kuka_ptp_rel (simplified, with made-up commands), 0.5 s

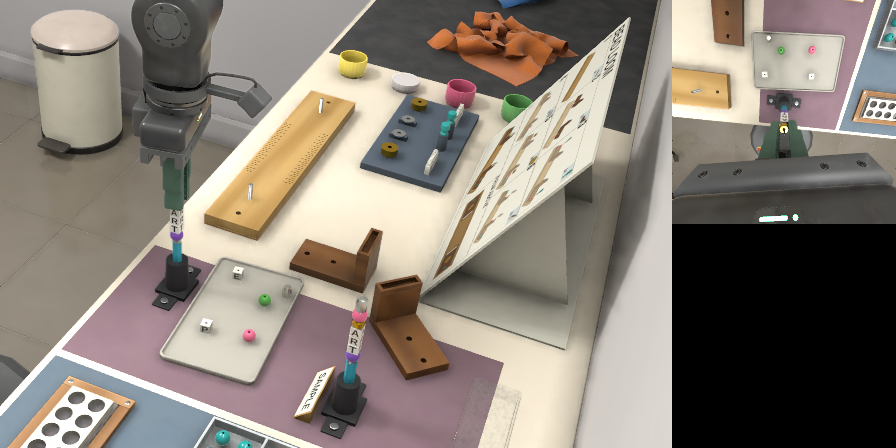R joints -7 31 91 0 59 1, 522 -9 964, 0 0 -100, 11 -99 0, 12. Torso joints 442. Camera 849 -772 1571, -14 78 -61, 96 26 11

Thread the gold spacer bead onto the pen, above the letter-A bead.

PTP_REL {A1 0.03, A2 0.27, A3 0.22, A4 0.01, A5 -0.39, A6 -0.03}
GRIP(26.0)
